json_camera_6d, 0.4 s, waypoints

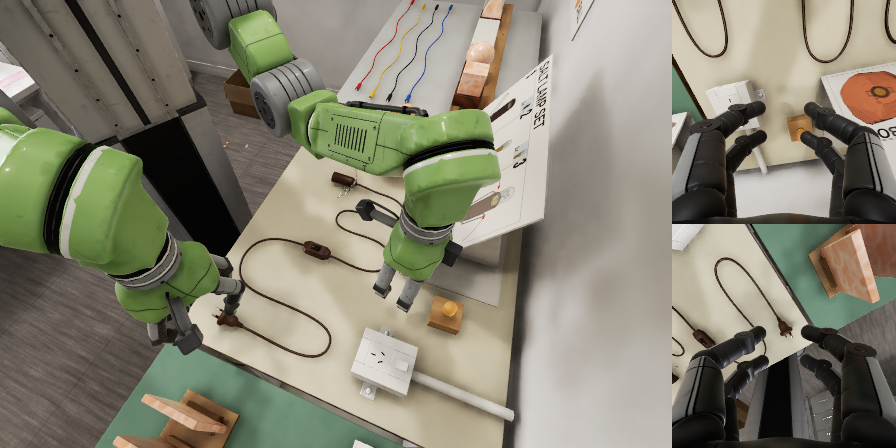R -178 116 430, 0 53 85, -82 48 -30, 36, tips 18 -26 147, 18 26 146, -18 26 146, -18 -26 146. L 109 86 491, 4 58 82, 58 -68 45, 40, tips 18 28 147, 18 -27 147, -18 -27 146, -18 27 147. Base. Camera 590, -4 -58 -82
{"right": {"position": [-0.178, 0.116, 0.430], "rotation": [0.568, 0.698, -0.436, -0.823, 0.481, -0.303], "gripper": 0.036, "thumb": [0.018, -0.026, 0.147], "index": [0.018, 0.026, 0.146], "middle": [-0.018, 0.026, 0.146], "ring": [-0.018, -0.026, 0.146]}, "left": {"position": [0.109, 0.086, 0.491], "rotation": [-0.814, -0.457, 0.358, 0.579, -0.678, 0.453], "gripper": 0.040, "thumb": [0.018, 0.028, 0.147], "index": [0.018, -0.027, 0.147], "middle": [-0.018, -0.027, 0.146], "ring": [-0.018, 0.027, 0.147]}, "base": [0.000, 0.000, 0.000]}

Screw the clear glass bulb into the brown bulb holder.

{"right": {"position": [-0.178, 0.116, 0.430], "rotation": [0.564, 0.701, -0.437, -0.826, 0.478, -0.300], "gripper": 0.036, "thumb": [0.018, -0.026, 0.147], "index": [0.018, 0.026, 0.146], "middle": [-0.018, 0.026, 0.146], "ring": [-0.018, -0.026, 0.146]}, "left": {"position": [0.131, 0.103, 0.492], "rotation": [-0.998, -0.021, 0.067, 0.056, -0.816, 0.576], "gripper": 0.040, "thumb": [0.018, 0.028, 0.147], "index": [0.018, -0.028, 0.147], "middle": [-0.018, -0.028, 0.147], "ring": [-0.018, 0.028, 0.147]}, "base": [0.000, 0.000, 0.000]}
